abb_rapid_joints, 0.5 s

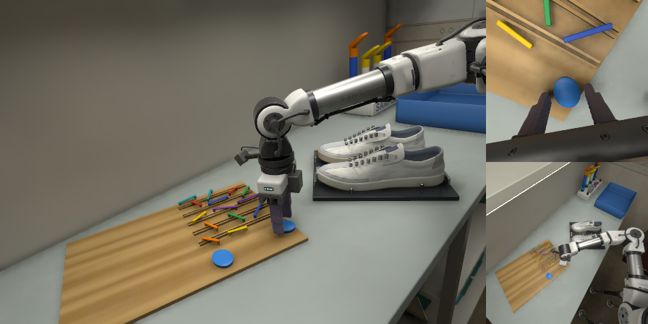R joints 74 95 -99 122 -90 79 25, 637 -93 829, 0 0 -100, 40 -91 0, 49. Torso joints 608. Base. Camera 261 297 1212, 71 -58 -40, -67 -72 -14
MoveAbsJ [73.6,95.5,-98.8,122.4,-90.0,79.5,24.5], vmax, fine, tool0;
g_MoveTo 49.4;
Set_torso [608.0];
Set_base [0.0,0.0,0.0];

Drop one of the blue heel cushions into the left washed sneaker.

MoveAbsJ [73.6,95.1,-99.5,122.4,-90.7,79.0,24.9], vmax, fine, tool0;
g_MoveTo 35.3;
Set_base [-0.1,-0.1,0.0];
